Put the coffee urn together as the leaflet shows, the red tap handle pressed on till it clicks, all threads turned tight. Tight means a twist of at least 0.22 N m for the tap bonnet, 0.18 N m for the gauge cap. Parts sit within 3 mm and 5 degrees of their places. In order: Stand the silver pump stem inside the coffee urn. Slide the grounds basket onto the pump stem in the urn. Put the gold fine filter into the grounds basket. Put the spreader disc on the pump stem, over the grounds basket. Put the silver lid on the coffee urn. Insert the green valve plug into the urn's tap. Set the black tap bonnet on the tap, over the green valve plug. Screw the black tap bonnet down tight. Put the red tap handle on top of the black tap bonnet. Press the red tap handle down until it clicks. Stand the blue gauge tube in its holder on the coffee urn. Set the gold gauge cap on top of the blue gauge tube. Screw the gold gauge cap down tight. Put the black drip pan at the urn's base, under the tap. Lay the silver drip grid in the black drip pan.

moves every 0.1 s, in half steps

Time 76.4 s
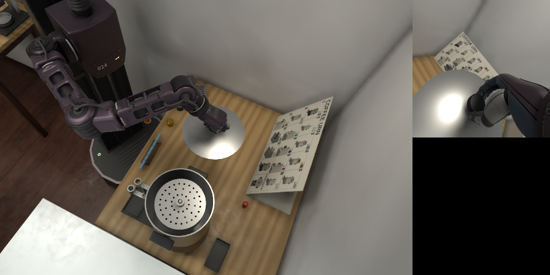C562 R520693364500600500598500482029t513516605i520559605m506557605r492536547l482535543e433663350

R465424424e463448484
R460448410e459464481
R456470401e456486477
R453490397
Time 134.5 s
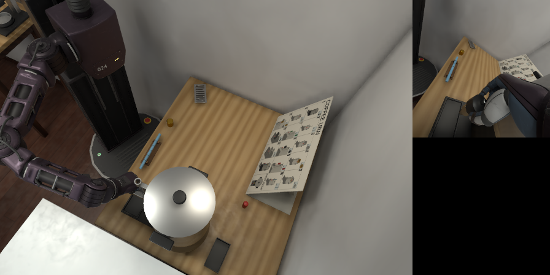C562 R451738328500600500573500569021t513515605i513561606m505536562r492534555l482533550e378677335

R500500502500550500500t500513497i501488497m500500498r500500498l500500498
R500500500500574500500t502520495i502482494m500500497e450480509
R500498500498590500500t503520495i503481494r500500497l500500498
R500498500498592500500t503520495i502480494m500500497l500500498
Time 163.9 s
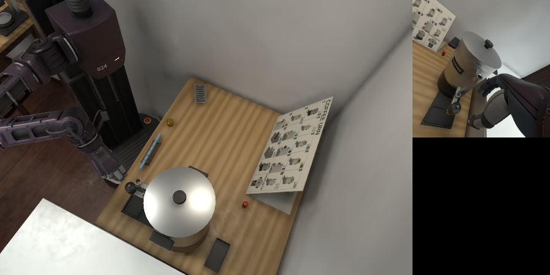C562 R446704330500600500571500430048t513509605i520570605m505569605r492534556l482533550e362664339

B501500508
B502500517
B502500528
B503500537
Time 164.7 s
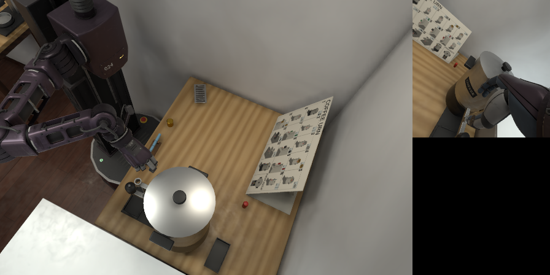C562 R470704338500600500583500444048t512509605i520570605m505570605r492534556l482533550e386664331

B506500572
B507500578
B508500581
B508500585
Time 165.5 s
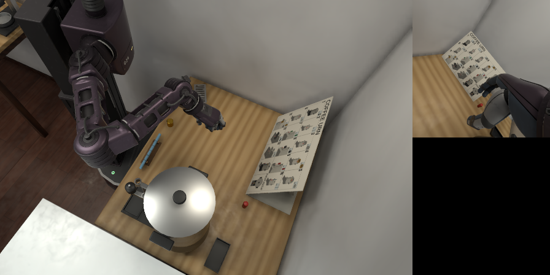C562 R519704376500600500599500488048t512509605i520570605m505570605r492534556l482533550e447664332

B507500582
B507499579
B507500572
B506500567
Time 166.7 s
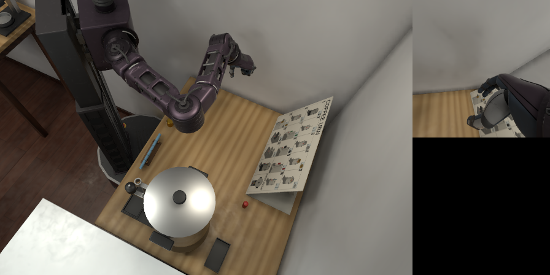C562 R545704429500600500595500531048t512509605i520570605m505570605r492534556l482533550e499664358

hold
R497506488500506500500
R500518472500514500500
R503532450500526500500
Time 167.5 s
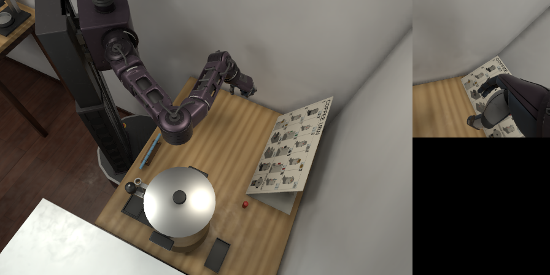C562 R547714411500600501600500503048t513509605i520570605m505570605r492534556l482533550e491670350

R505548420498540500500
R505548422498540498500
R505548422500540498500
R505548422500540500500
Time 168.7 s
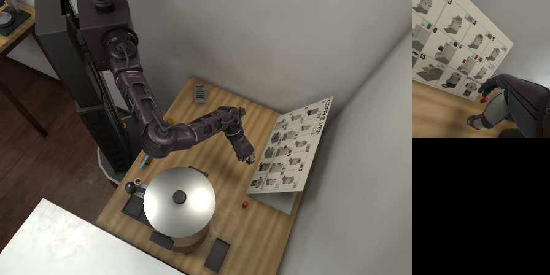C562 R551744361500600501568500427048t513509605i520570605m505570605r492534556l482533550e480677344

R505548422498540500500
R505548422498540500500e525504510
R507546421500540500500
R507544419500540498500
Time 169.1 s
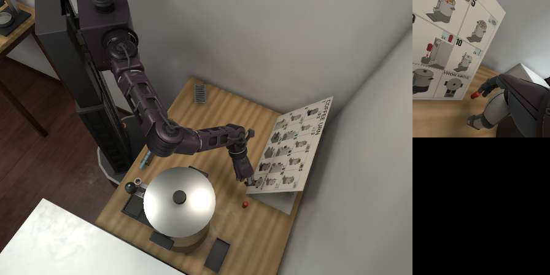C562 R552754345500600500545501411048t513509605i520570605m505570605r492534556l482533550e484678346

R505548420498540500500
R505546422498540500500
R505544428498538500500
R502536442500530498500
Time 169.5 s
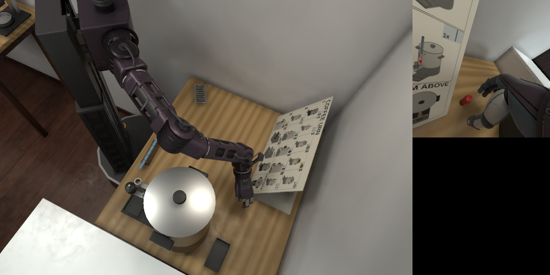C562 R554764329500600500519500402048t513509605i520570605m505570605r492534556l482533550e491683351

R501526458500522498500
R500512476498512498500
R499504488498506500500
hold
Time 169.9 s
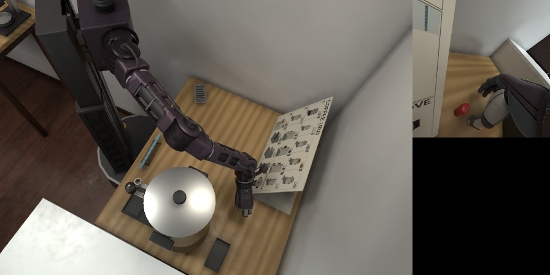C562 R554767322500600500508500400048t513509605i520570605m505570605r492534556l482533550e495686355

hold
hold
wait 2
R500498504
hold
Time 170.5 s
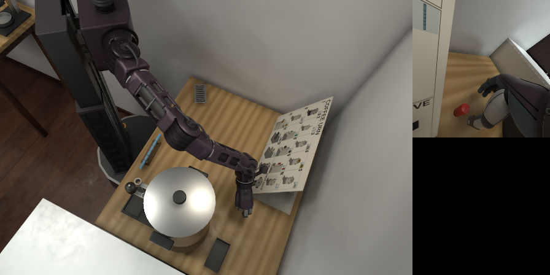C562 R554767323500600500508500400048t513509605i520570605m505570605r492534556l482533550e495687355

hold
hold
R507498510
R513498517
R513498517
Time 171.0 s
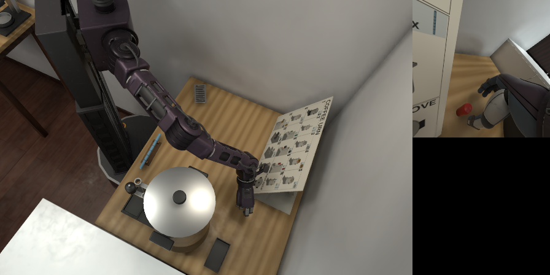C562 R555767323500600500508500400048t513509605i520570605m505570605r492534556l482533550e496687356

R507498512
R502498506
hold
hold
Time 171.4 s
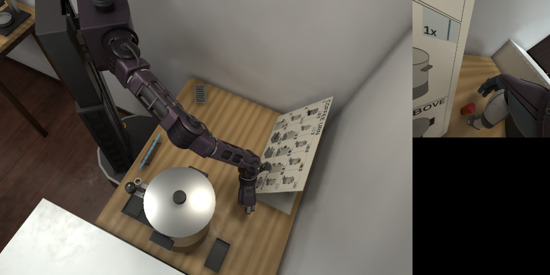C562 R557767325500600500508500400048t513509605i520570605m505570605r492534556l482533550e497687357

hold
R498514502t500505500i500495500m500495500
R498532502
R500540504t500505500i500495500m500495500
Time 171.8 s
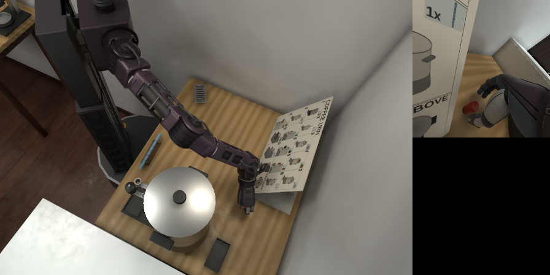C562 R557772325500600500508500400040t513513605i520565606m505565605r492534556l482533550e498689359

R500534504t500504500i500495500m500495500
R498520504t500504500i500495500m500495500
Rt500504500i500494500m500495500
Rt500505500i500494500m500495500
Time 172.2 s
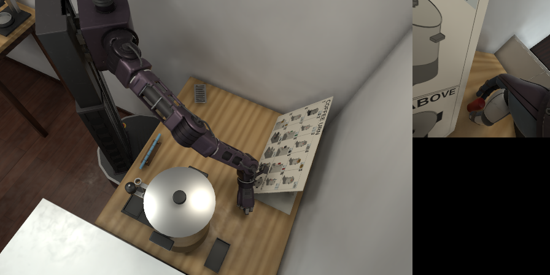C562 R557776326500600500508500400029t513517605i520559606m505559605r492534556l482533550e500693361

Rt500505500i500494500m500495500
Rt500505500i500494500m500495500
Rt500505500i500494500m500495500
Rt500505500i500494500m500495500
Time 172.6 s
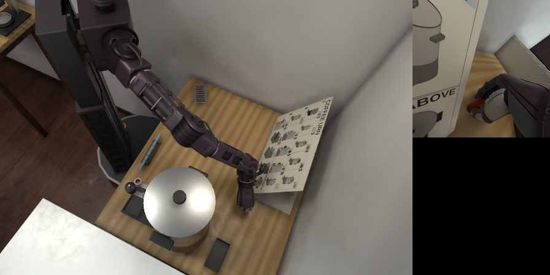C562 R557775326500600500508500400018t513522605i520552606m505554605r492534556l482533550e500693361

Rt500503500i500494500m500495500
Rt500505498i500497499m500499499r500500499
Rt501513496i499495498m500497498r500500498l500500499
Rt502520493i498493496m500494496r500500497l500500498
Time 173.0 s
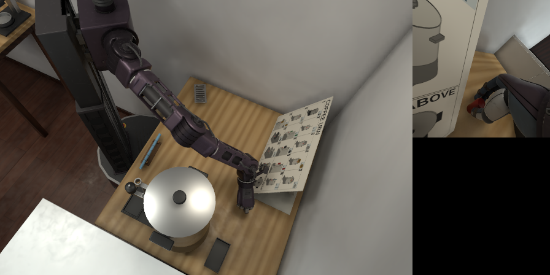C562 R557775326500600500508500400015t512524604i520550606m505553605r492534555l482533549e500693361

Ri498491496m500492496
Rm500491496r500500498l501500498
R498488502r500500498l501500498
R498468502m499491497r500500498e497474488
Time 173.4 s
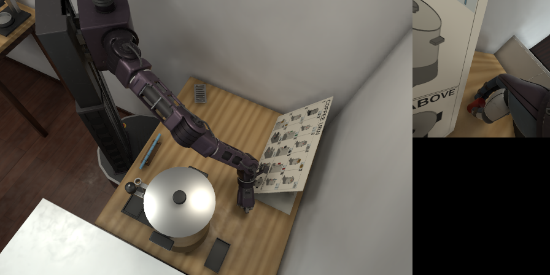C562 R557775326500600500508500400014t513525604i520550605m506552605r492533552l483533547e499693361

R498438500r500500498l500500498
R498410500
R498392502r500500498l500500498
R498382502
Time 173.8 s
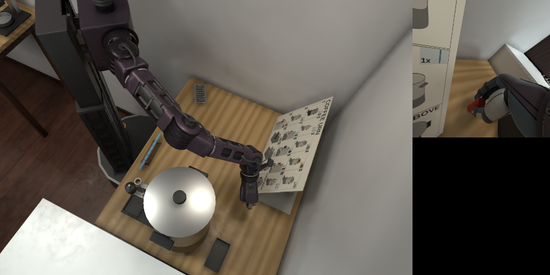C562 R557756326500600500508500400013t513525604i520550605m505552605r492533550l482533544e495682354

R498382502
R498388502r500501499l500501499
R498402502
R498428502
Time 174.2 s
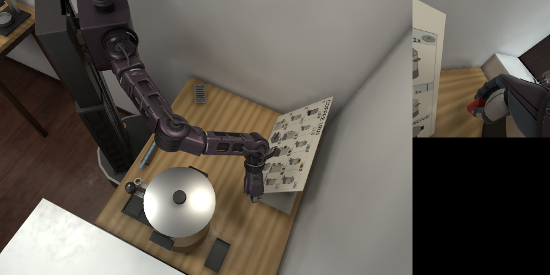C562 R557735326500600500508500400013t513525604i520550605m505552605r492534548l482534543e488675349

R500456502
Rr500501499l500501499
R500494502
hold
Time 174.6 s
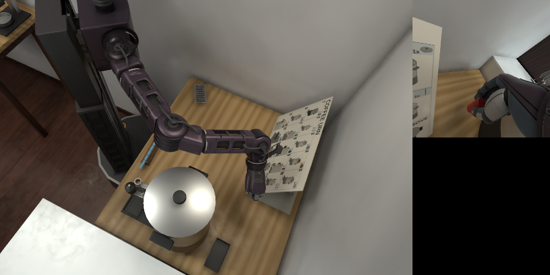C562 R557731326500600500508500400013t513525604i520550605m505552605r492535547l482535542e488674348

R498498502
Rm500491496r499501499
hold
R498492502
R498482502e504472504
R498468502e504458504
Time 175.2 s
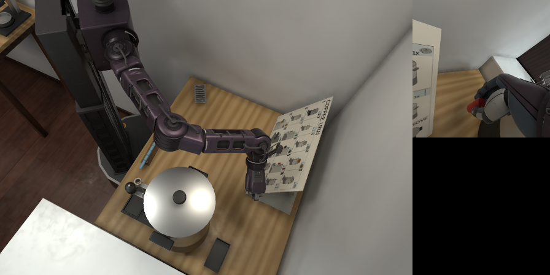C562 R557730326500600500508500400013t513525604i520550605m505552605r491536547l482535542e488672348

R498456502e504452502
R498446502e500454500
R498440500e500452500
R498446500e500456500
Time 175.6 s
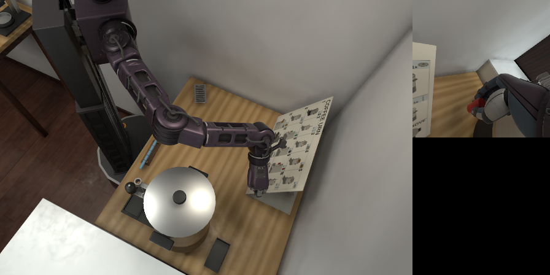C562 R557720326500600500508500400013t513525604i520550605m505552605r491536547l482535542e488662348

R498458502e502460502
R498464502e504464500
R498462502e504464500
R498456502e502460500
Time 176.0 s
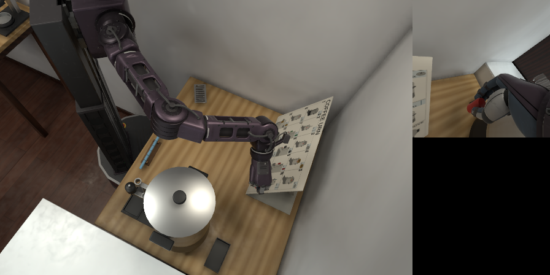C562 R557712325500600500508500400013t513525604i520550605m505552605r491536547l482535542e488654348

R498456502e502458502
R498458502e502458502
R498460502e502460500
R498458504e502460502
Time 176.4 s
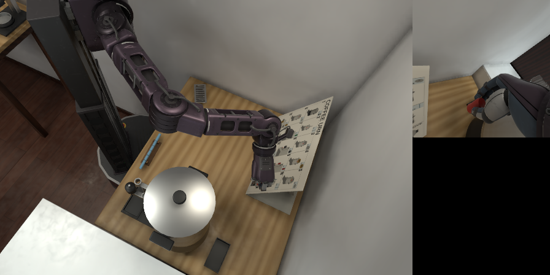C562 R557703325500600500508500400013t513525604i520550605m505552605r491536547l482535542e488646348

R498462502e502462500
R498460502e502462502
R498460502t503517495i498490497e502464500
R498460502e502464500
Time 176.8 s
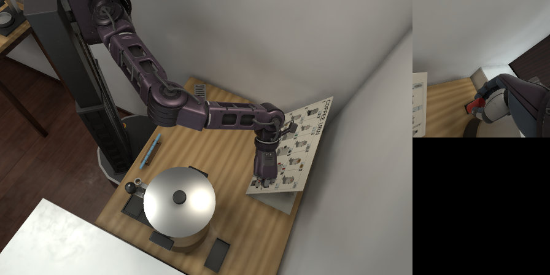C562 R557696326500600500508500400014t513525604i520550605m505552605r491536547l482535542e488638348

R498460502e504464500
R498464502e504462502
R498474502e504464504
R498488502
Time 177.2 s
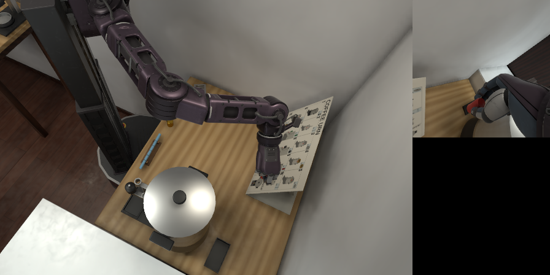C562 R557689325500600500508500400014t513525604i520550606m505552605r491536547l482535542e488630348

hold
hold
hold
hold
hold
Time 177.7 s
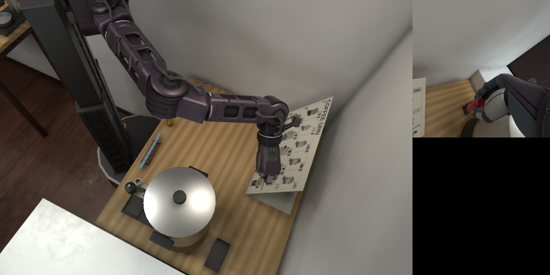C562 R557689325500600500508500400014t513525604i520550606m505552605r491536547l482535542e488630348

B499499496
B497497486
B494494474
B492491462
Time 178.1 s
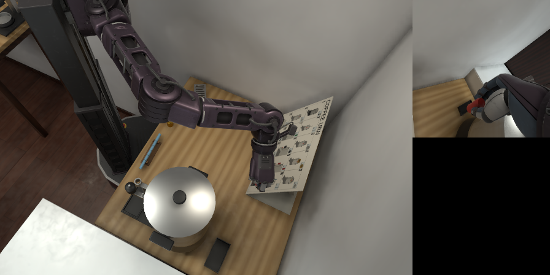C562 R551689317500600500503500400014t513525604i520550606m505552605r491536547l482535542e484630345

B490488452
B487486442
B485485435
B483483427
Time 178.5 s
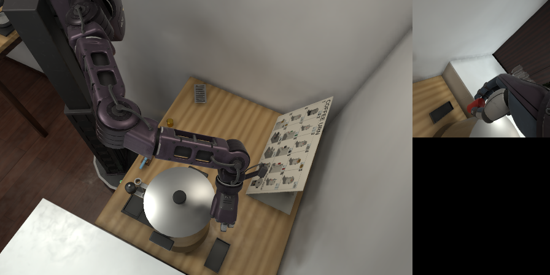C562 R523689289500600500486500401014t513525604i520550606m505552605r491536547l482535542e463630329

B483482422
B482481418
B481481417
B481481417
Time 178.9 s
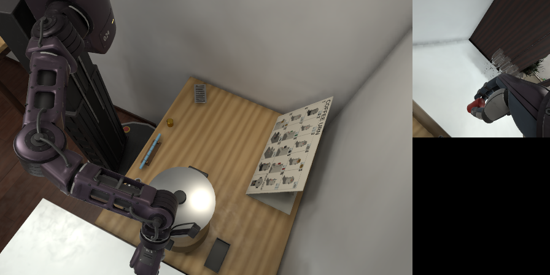C562 R477689259500600500463500407014t513525604i520550606m505552605r491536547l482535542e429630312

B482482419
B482483422
B483483425
R500496504 B485484433
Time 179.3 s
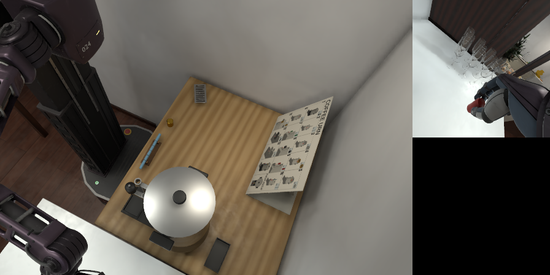C562 R429689243500600500444500417014t513525604i520550606m505552605r491536547l482535542e393630304

B487486441
B489488449
B491491459
B494493471
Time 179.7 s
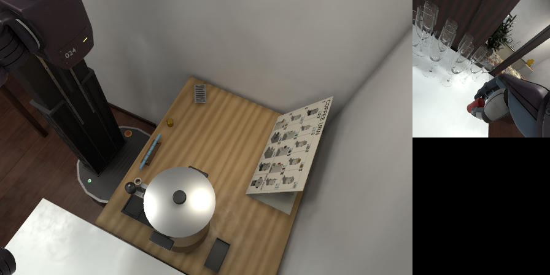C562 R401688237500600500434500425014t513525604i520550606m505552605r491536547l482535542e369630303

B496496483
hold
R504500502
Rt501518494
